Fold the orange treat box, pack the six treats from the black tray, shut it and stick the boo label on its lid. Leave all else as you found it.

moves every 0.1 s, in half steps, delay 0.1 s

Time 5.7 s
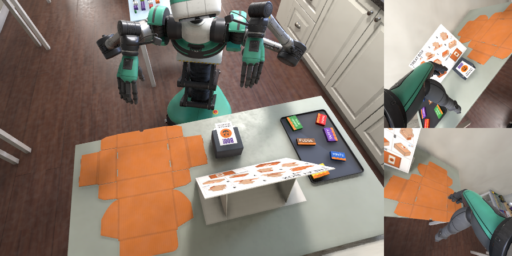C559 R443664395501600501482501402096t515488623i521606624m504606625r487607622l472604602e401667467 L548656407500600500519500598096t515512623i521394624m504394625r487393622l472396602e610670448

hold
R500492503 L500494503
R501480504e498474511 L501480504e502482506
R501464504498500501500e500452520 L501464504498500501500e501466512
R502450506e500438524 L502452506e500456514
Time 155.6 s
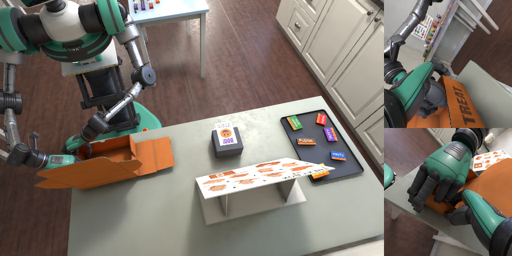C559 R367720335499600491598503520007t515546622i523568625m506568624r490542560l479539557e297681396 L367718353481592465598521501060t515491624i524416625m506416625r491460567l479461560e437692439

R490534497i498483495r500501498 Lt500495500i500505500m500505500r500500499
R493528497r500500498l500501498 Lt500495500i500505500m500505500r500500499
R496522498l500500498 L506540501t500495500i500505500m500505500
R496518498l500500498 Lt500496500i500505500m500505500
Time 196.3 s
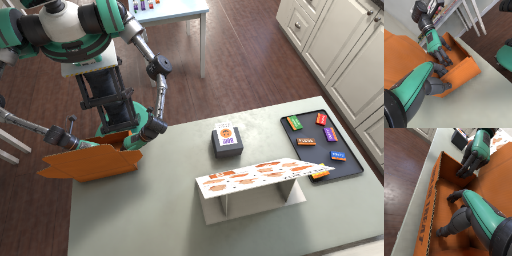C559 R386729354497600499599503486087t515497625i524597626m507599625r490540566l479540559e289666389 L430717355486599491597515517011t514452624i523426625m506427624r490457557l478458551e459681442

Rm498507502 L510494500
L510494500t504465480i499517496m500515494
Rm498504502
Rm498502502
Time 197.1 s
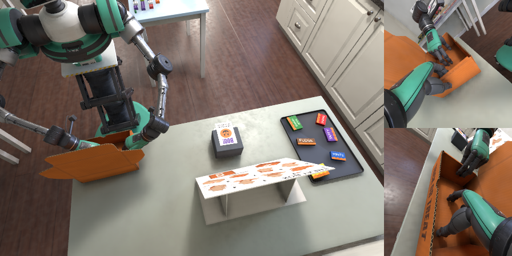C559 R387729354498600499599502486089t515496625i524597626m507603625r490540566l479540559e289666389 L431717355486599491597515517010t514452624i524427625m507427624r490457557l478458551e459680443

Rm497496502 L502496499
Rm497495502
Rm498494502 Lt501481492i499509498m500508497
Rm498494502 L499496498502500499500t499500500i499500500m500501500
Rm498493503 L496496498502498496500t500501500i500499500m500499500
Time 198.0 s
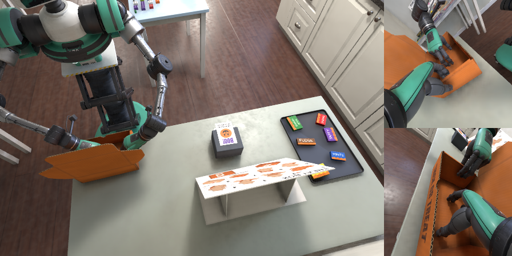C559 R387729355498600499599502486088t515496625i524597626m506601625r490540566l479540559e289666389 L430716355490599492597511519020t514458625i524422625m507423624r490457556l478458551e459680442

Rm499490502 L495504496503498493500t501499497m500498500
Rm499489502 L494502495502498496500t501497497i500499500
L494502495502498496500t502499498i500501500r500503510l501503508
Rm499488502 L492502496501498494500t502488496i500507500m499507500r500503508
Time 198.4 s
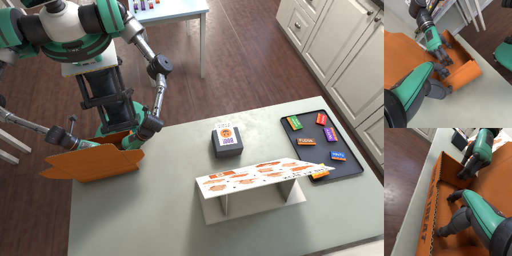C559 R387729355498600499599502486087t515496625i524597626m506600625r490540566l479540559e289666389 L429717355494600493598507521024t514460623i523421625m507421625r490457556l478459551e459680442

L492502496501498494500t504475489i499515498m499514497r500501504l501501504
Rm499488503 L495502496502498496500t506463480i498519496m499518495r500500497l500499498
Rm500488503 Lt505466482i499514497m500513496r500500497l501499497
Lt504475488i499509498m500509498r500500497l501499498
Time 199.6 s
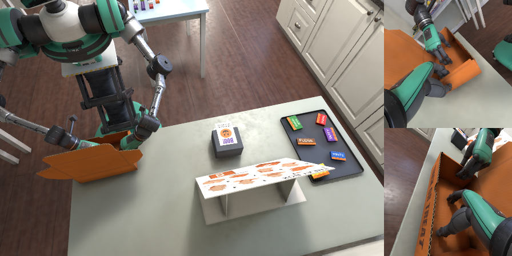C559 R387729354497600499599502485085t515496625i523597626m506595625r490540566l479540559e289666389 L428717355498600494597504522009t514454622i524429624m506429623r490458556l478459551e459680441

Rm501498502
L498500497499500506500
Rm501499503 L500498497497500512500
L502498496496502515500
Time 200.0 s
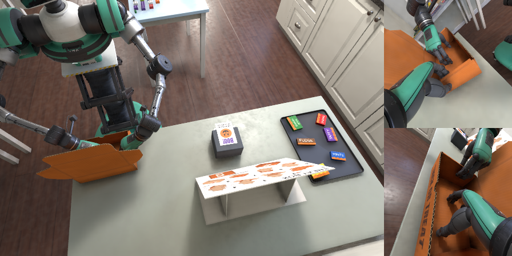C559 R387729354497600499599503485085t515496625i523597626m506595625r490540566l479540559e289666389 L429717355494600493597508522008t514453622i523430624m506430623r490458556l478459551e459681442

L502498496496502515500
Rm500500502 L500496497497500517500t504471483m500512496r500499499
L500496497497500517500
Rm500501502 Lt503470482i498513496m500513495
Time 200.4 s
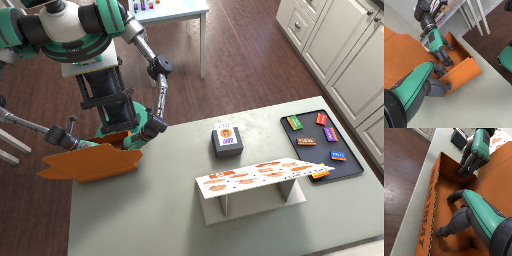C559 R387729354497600499599503485085t515496625i523597626m506595625r490540566l479540559e289666389 L429717355484598491596518521003t514451621i523433624m506432623r490457556l478459551e459682443

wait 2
Rm501502503
hold
Rm501503503
hold
Rm500503502
Rm500504502 Lt503472485i499513497
L497494495501500494500t502474486i499512497m500512496
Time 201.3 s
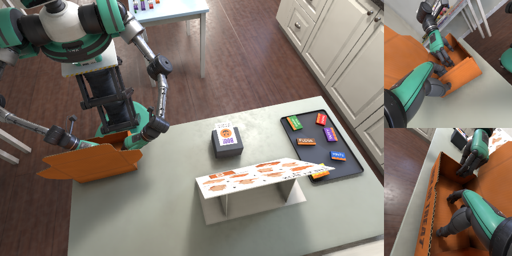C559 R387729354497600499599503485085t515496625i523597626m507596625r490540566l479540559e289666389 L429717355482598491596520521003t514451622i523432624m506432623r490457556l478459551e459682443

L494496495502500486500t502476487i499511497m500511496
Rm500504502 L494498495503500480500
Rm500505502 L494500495503502480500t502476487i499510497m500510496
L494506495504502482500t501477487
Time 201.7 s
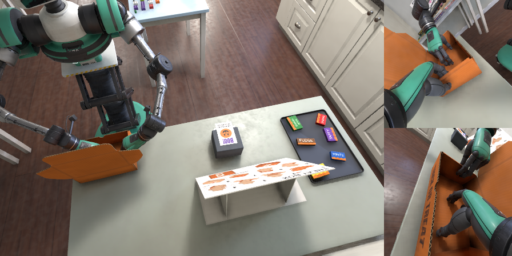C559 R387729354497600499599503485085t515496625i523597626m506596625r490540566l479540559e289666389 L429717355491599492597510522004t514451622i523432624m506432624r490457556l478459551e459681443

L494512495504500482500t501477488i499509498m500509497
L494516495504500482500
L495520496506500484500
Rm501504502 L495524496505500489500e499494496
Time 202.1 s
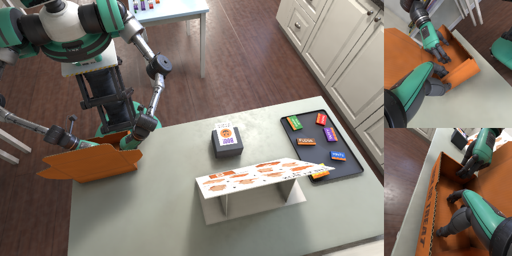C559 R386729354497600499599503485086t515496625i523597626m506597625r490540566l479540559e289666389 L429717355506600495598495522004t514452623i523433624m506433623r490457556l478459551e458679440

L498528497
Rm502504502 L499530496t506474486
L499532496
Rm502504502
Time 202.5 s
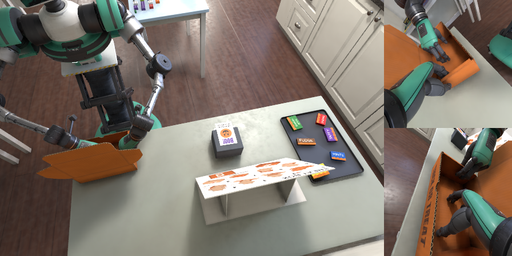C559 R386729354497600499599503485086t515496625i523597626m506598625r490540566l479540559e289665389 L429717355509600495597493522004t514452623i522433624m506434623r490457556l478459551e459678440

L500532497
hold
hold
Rm502504502
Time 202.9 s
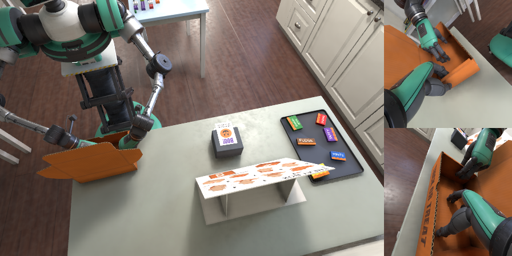C559 R386729354497600499599503485086t515496625i523597626m506598625r490540566l479540559e289665389 L429717355509599495597493522004t514453623i523434624m507434623r490457555l478459551e459678440

L500532497506500498500t504479490i500505499m499504499
Rm503503502 L500534497t503483492i500503499m499502500
L500536497t503486494i500501500m500501500
Lt502488495m500500501
L503534498t502489495i500499500
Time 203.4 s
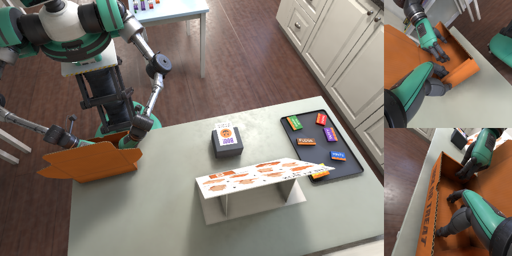C559 R386729354497600499599503484086t515496625i523597626m506598625r490540566l479540559e289665389 L428718355509599494597492521005t514454623i523433624m506433623r490457555l478459551e459678440

Lt502490496m500499500
Lt502490496i500499500m500499500
Lt502491496
Rm502502502 Lt501491497
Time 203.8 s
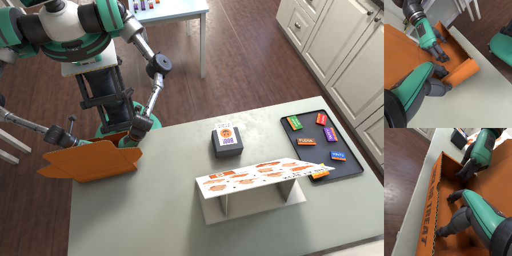C559 R386729354497600499599503484086t515496625i523597626m506598625r490540566l479540559e289665389 L428718355510599494597492521008t515455623i523432624m506432624r490457554l478459551e459678440

Li500499500m500499500
L504532499t501491497
hold
Rm502501502 Lt501491497
hold
hold
hold
hold
hold
hold
Rm502500502
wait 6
Rm502500502
hold
hold
hold
hold
Rm502499503
hold
hold
Rm502499502
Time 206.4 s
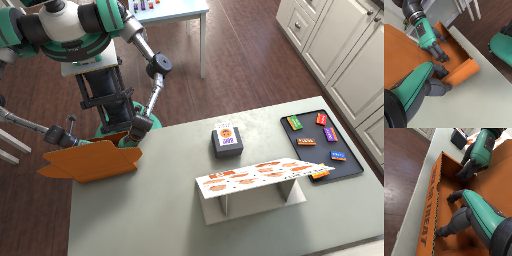C559 R386729354497600499599503484086t515496625i523597626m506597625r490540566l479540559e289665389 L428718355510599494597492521009t515455624i523431624m506431624r490457554l478459551e459678440

hold
hold
hold
hold
hold
hold
Rm502500501
hold
hold
Rm502499502
hold
hold
hold
Ri500501500
hold
hold
hold
hold
Ri500499500
Rm502498503
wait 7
Rm502499502
hold
hold
hold
hold
L504530499
L503522500
L502512499
L502504499
L499496498
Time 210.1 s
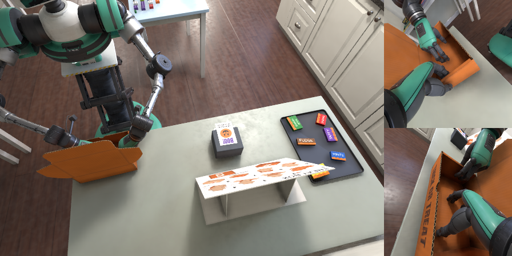C559 R387729354497600499599503485086t515496625i523597626m507597625r490540566l479540559e289665389 L428718355510599495597491521008t514455624i523431624m506431624r490457555l478459551e459678440

L498496497
L498498497
Rm501501503
Rm500502503
R492526506m500502502 Lt502489496i500502500m500502500r500500501
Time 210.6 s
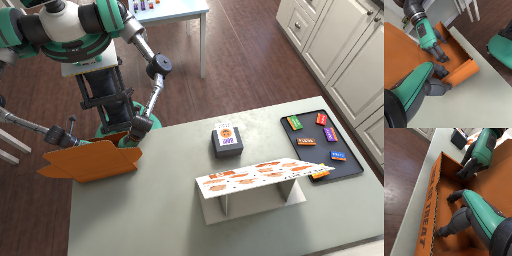C559 R387729354497600499599503485085t515496625i523597626m507596625r490540566l479540559e289665389 L429717355510599497597491521008t515454624i523431624m506431624r490457555l478459551e459678440

R492496506 Lt503479490i500507499m500507498l500500501
R493460505i500498500m500498501 Lt505470483i499513497m500512496
R497418502t500503499i500496500m500498499 Lt504471483
R494394502501498504500i500496500 Lt504472484i498514496m499513495l500500499
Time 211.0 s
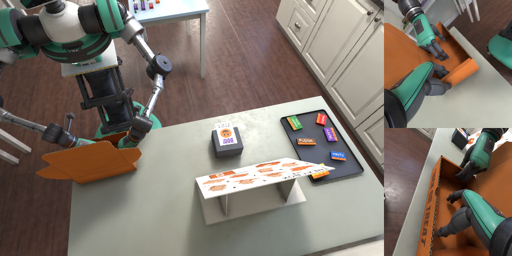C559 R385720354493600501599507485083t515497625i523595626m507596626r490540566l479540559e288662388 L428717354510600497597491521004t515451623i523432624m507432624r490457556l478459552e459678439

R485388503t500503500m500497499e486452490
R471394504501502502500t500503501i500498500m500498500e472452498 Lr499500499
R438424510502516499500t500516501i500492501m500491500r500500498l500500499e438464517
R404458514500530497500t500503500i500496500m500496500r500500499l500499500e406476540
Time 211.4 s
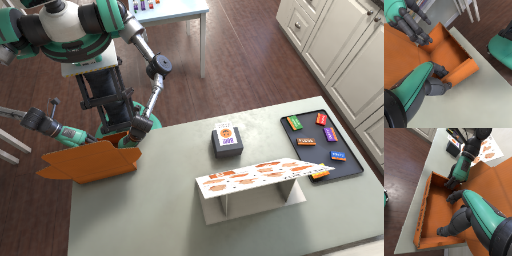C559 R378698355493600501598507481073t515504625i523590626m506592626r490540566l479540559e280652389 L428717355509600497597491521004t515451623i523432624m506432624r490457556l478459551e459677439

R382480518499536496500t500500499i500497500m500495500e389482562
R374488519499540496500t500498499i500499499m500497500r500500501e387476579
R372492520500542497500i500498500
R372494520500542497500t500506500i500498500m500496499
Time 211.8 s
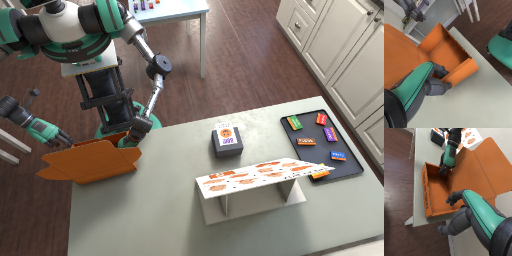C559 R352695359496600501588504453065t515506624i523586625m506587626r490540566l479539559e256647404 L428717355509600497597491521004t515451623i523432624m506432624r489457556l478459551e459678439

R372494520499542496500t501520499i500490500m500490499r500500498l500501498
R370494521499540496500t500504500i500498500m500498500r500500499l500501500
R372492520500540497500t500496500i500502500m500503501r500501500l500500501
R382492520500538497500r500500501
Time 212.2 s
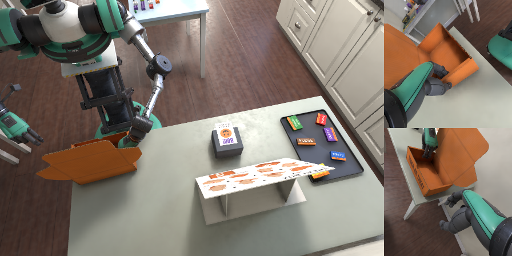C559 R324693363500600500570500428054t515514625i523583626m506583625r490540565l478539559e240638430 L428717355509600497597491521004t515451623i523432624m506432623r489457556l478459551e459678439

R428496512499524498500m500503500
R476500505
Rt500499500
hold
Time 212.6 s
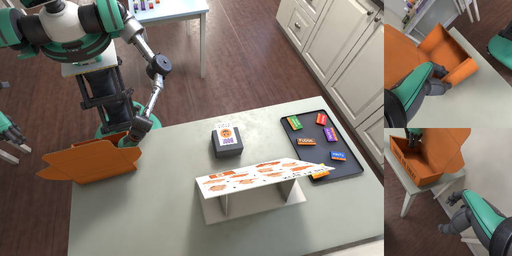C559 R315692365500600499562499421062t515509625i523585626m506586625r490540566l478539560e237634440 L428717355509600497597491521004t515451623i523432624m506432623r489457556l478459551e459678439

R499500498501500502500 Lt503472485i499514496m500512496
hold
L500500503
hold
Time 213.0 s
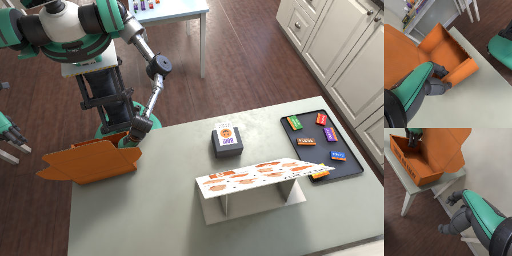C559 R314692364500600500562500421062t515508625i523585626m506586625r490540566l478539560e237634439 L428717355509600497597491521004t515451623i523432624m506432624r489457556l478459551e459678439

hold
B500501500
B500506500
B500517499
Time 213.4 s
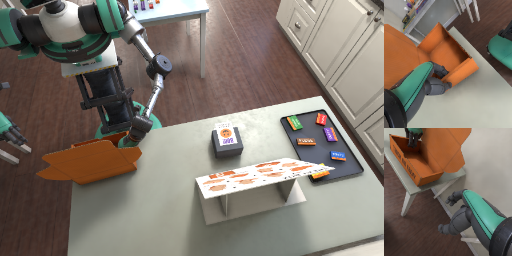C559 R315692364500600500562500421062t515508625i523585626m506586625r490540566l478539560e238634440 L429717355510599497597491521004t515451623i523432624m506432624r489457556l478459551e460678440

R507498503500500500500 B499529497
L510502503 B499539496
B500547495
B500553494
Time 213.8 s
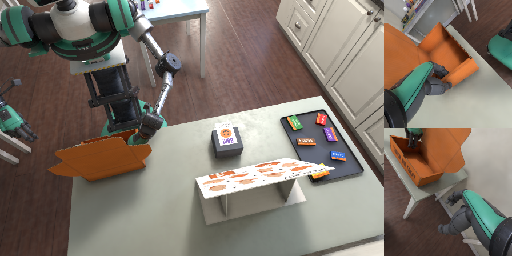C559 R327692369500600500561500421062t515508625i523585626m506586625r490540566l478539560e248634444 L441717358510599497597491520004t515451623i523432624m506432624r489457556l478459551e470678442

B499556494
B499556495
B500555495
B500551495
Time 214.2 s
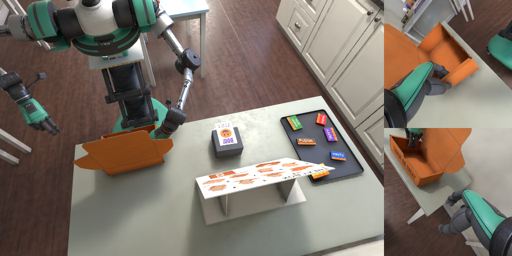C559 R352692377500600500559500420062t515508625i523585626m506586625r490540566l478539560e276634454 L465717364509600497598491519004t515451623i523432624m506432624r489457556l478459551e498678448

B500543495
B500533496
B500523498
B500511499
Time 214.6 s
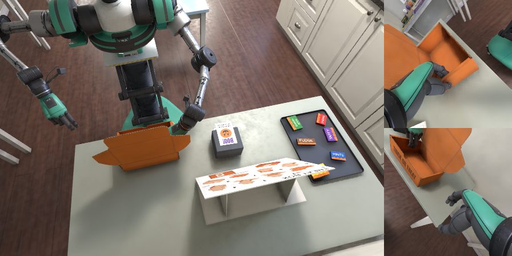C559 R366692381500600500558500419062t515508625i523585626m506586625r490540566l478539560e290634459 L478717367509600497598492517004t515451623i523432624m506432624r489457556l478459551e512678450

hold
hold
hold
hold
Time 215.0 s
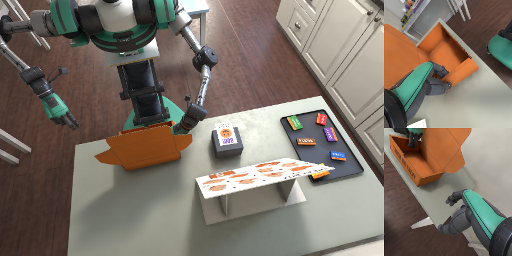C559 R365692381500600500558500419062t515508625i523585626m506586625r490540566l478539560e291634459 L478717367510599497598491517004t515451623i523432624m506432624r489457556l478459551e513678450

hold
hold
hold
L525500504
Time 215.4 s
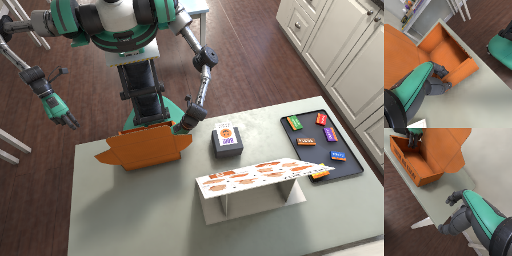C559 R365692381500600500558500419062t515508625i523585626m506586625r490540566l478539560e291634459 L478717367509600497598491517004t515451623i523432624m506432624r489457556l478459551e513678450

L551500510
L564500513
L564500513t502473485
L563500512
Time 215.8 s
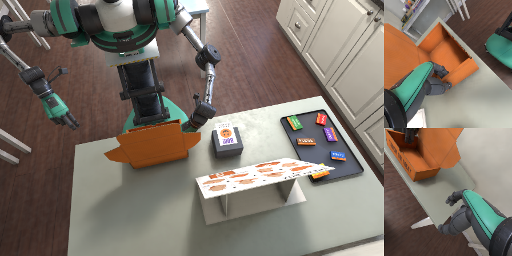C559 R365692381500600500558500419062t515508625i523585626m506586625r490540566l478539560e291634459 L489717369509600496598492517004t515451623i523432624m506432624r489457556l478459551e516677453

L557500511t502479489i499511497m500510496
L535500507t501493497i500504499m500503499
L511500502t500501500i500499500m500499500
Lt500501500i500498500
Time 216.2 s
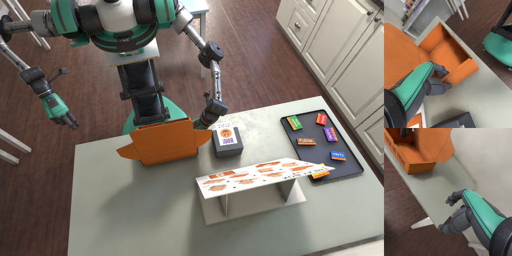C559 R365692381500600500558500419062t515508625i523585626m506586625r490540566l478539560e291634459 L498718371509600497598492517005t515452623i523431624m507432624r489457556l478459551e519676456

Lt500501500i500498500m500498500
Lt500502500i500498500m500498500
Lt500508500i500494500m500494500r500501501l500501501
Lt500519500i500492501m500491501r500501502
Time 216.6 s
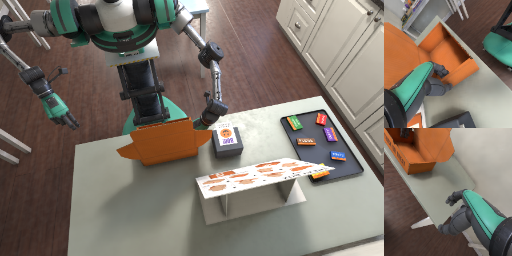C559 R365692381500600500558500419062t515508625i523585626m506586625r490540566l478539560e291634459 L498717371509600497598491517013t515456624i523428625m506428624r489457556l477459551e519676456

Lt500520501m500494501r500502506l501502505
Lt500515501i500498501m500498501r500501504l501501504
Li501502500m500502500r501503505l502501504
Lt500503500i501503500m500503500r501502505l501500504
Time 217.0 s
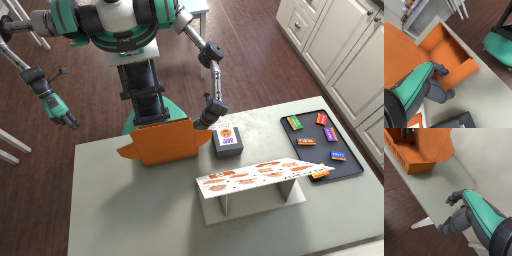C559 R365692381500600500558500419062t515508625i523585626m506586625r490540566l478539560e291634459 L498717371509600497598491517038t515475625i523422626m506423625r490460561l478461556e519676456

L500500500i500504500m500504500r501502506l501500504
Li500504500m500504500r500500505l500500502
Li500504500m500505500r499499504l500500501
L497502500i500504500r499498504
